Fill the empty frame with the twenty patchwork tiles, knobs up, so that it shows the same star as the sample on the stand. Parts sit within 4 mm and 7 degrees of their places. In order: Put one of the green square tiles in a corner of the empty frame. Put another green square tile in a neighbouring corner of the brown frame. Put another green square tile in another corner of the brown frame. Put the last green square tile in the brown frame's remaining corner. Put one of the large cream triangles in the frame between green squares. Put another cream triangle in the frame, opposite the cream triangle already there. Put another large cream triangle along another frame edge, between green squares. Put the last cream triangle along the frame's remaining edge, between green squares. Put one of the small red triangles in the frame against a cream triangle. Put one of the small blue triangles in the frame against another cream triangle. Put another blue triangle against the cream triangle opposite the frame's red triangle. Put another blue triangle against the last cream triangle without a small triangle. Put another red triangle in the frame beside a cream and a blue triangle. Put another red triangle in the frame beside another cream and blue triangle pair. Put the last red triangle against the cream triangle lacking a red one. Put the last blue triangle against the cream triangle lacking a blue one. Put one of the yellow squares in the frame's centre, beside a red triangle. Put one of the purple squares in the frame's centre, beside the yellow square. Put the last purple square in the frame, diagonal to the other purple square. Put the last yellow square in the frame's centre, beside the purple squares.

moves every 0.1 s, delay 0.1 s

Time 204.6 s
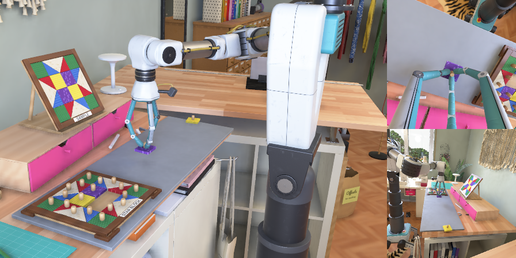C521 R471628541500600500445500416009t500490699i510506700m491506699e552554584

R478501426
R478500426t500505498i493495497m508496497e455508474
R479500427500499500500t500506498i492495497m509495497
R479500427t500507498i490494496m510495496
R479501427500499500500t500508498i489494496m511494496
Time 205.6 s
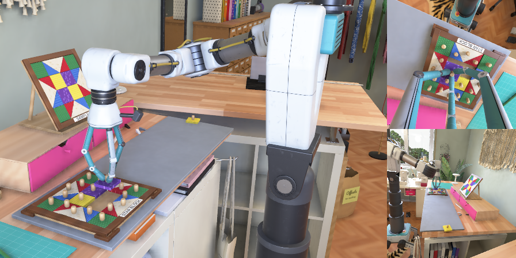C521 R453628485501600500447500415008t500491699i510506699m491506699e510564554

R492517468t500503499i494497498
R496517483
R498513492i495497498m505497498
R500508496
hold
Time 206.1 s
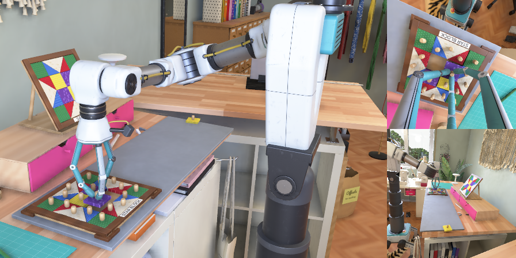C521 R450633475500600500448500415009t500490699i510506699m491506699e504567544

R501503498
Ri494497498
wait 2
R501503499500501499500
R501505499500502499500
R501508499
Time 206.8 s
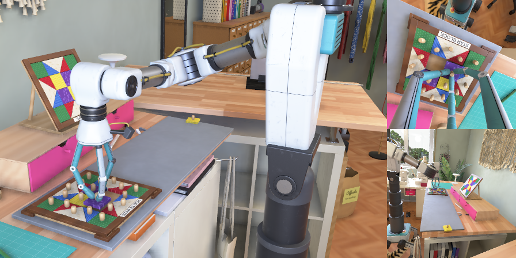C521 R450634474500600500448500415009t500490699i510506699m491506699e504568544

R500509498
R500509498
R500507497
R501506497
hold
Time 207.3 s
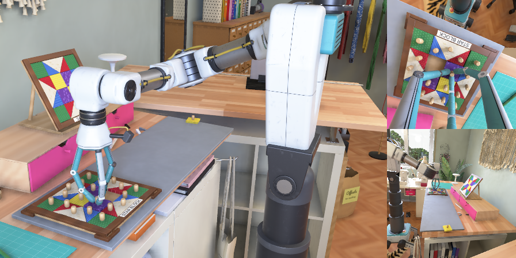C521 R450637474501600500447500415009t500490699i510506699m491506699e505569543

R501503498
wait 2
Rt500502499i497498499m503499499
Rt500500501i500500501m500500501
Rt500499500i501501500m499500500
Rt500498500i501501500m499501500
Rt500498499i502501499m498501499
Rt500497500i503501500m498501500
Rt500493500i506503500m494503500
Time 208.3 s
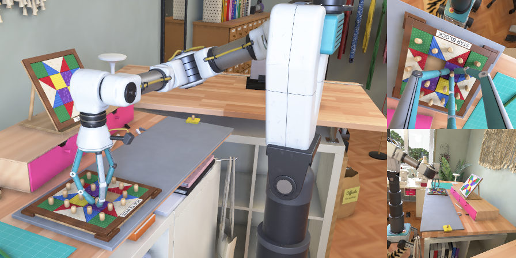C521 R450638474500600500447500415014t500487699i512507699m489507699e505569543

hold
Rt500496500
hold
R500501498t500499500
hold
R500499497
R500495498
R501488499
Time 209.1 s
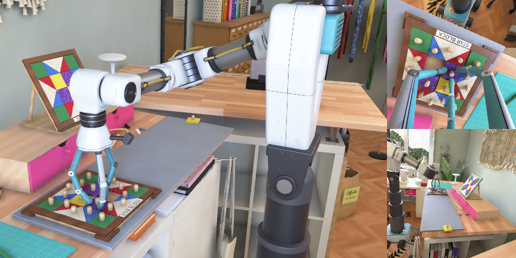C521 R450638474500600500447500415027t500480699i517510700m483510699e505569543

R501478501e504484518
R505474509500502500500
R509477523500503500500
R515485540501505500500
R520492555501507500500
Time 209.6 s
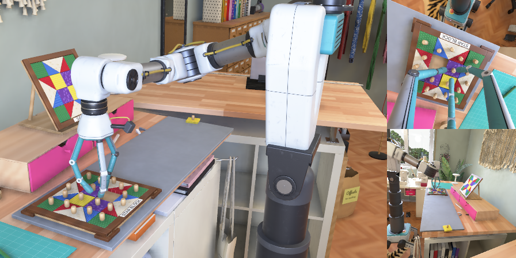C521 R451630477500600500445500416027t500480699i517510700m483510699e505565546

R524497564500508500500
R525500569500508499500
R526501570500508499500
R526501570501508499500
R526501570501508499500e563486548
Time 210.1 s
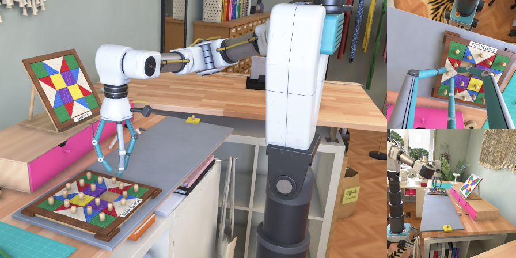C521 R459628502500600499437499422027t500480699i517510700m483510699e521563565

R526501570501508499500e564483544
R526500570501509500500e565481540
R525500570501509500500
R525500570500509500500
R526501570500508499500
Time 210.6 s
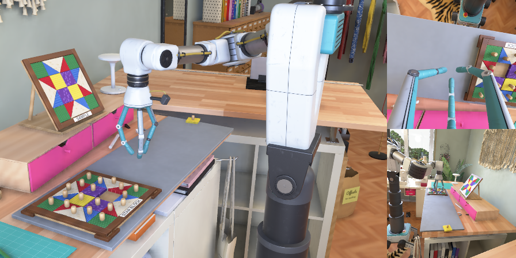C521 R469628530500600500429500430027t500480699i517510700m483510699e544558580

R526501570500508499500
R526501571501508500500
R525500570501508500500
R526500570501508500500
R526500570501508500500
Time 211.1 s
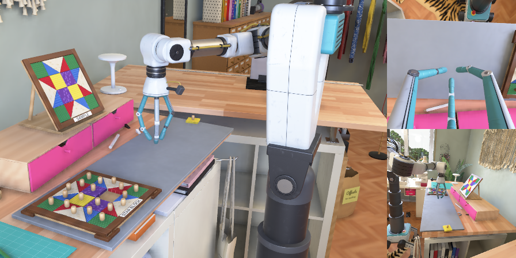C521 R479628559500600500421500438027t500480699i517510700m483510699e566552588

R526500571501509500500e539481506
R525500570501509500500
R526500570500509499500
R525500570500508500500
R526500570500508500500
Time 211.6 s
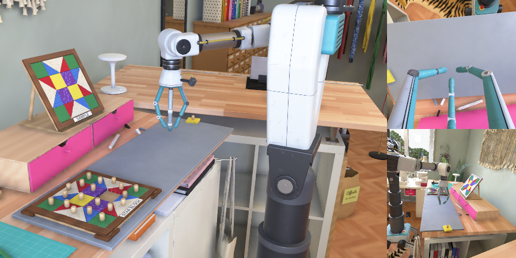C521 R489628587500600500415500448027t500480699i517510700m483510699e582545591

R526500570501508500500
R526500570501508500500
R526500571501509500500
R525500570501509500500
R525500568501508500500
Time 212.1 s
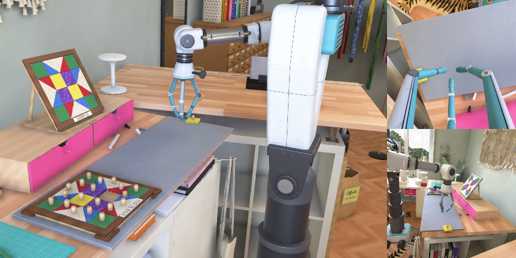C521 R499628616500600499409500458027t500480699i517510700m483510699e590542590

R524501564501507500500e477505502
R520502552501506500500
R515505536501505500500
R509506520
R505505509
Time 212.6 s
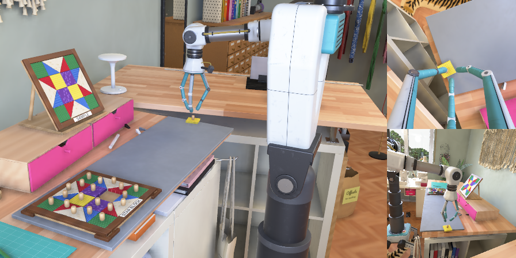C521 R508629640500600499406500467027t500480699i517510700m483510699e590541590

R502503503
hold
R500501498
hold
hold
hold
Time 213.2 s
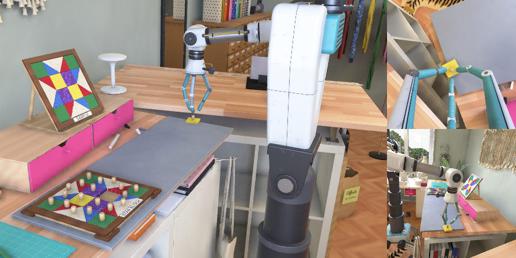C521 R509630643500600500405500468027t500480699i517510700m483510699e590542590

R499506499
R498512499
R498518499
R499520499t500502500i498498500m502499500
R501518498t500505500i496497500m504498500
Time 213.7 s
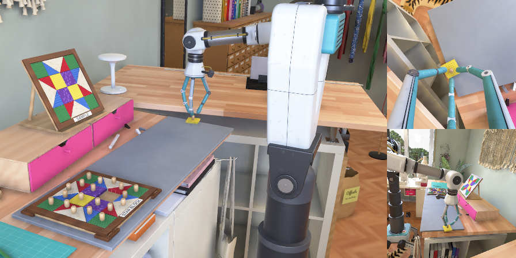C521 R508634643500600500405500468027t500480699i517510700m483510699e588543590

R501514498i496497500m504498500
R501508498t500504500i496498500m504497500
Rt500504500i496498500m504497500
Rt500502499i497499499m502499499
Rt500508497i489494496m511494496
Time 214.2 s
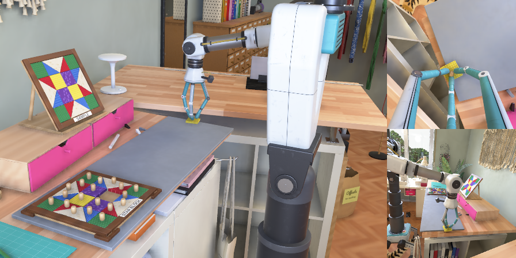C521 R509639643500600500405500468012t500487699i511506699m489506699e588544590

Rt500501500i497499499m503499499
Rt500508498i489494496m511494496
Rt500516494i480488491m521488491
Rt500520492i475485488m525485488
Rt500517493i478487489m522487489
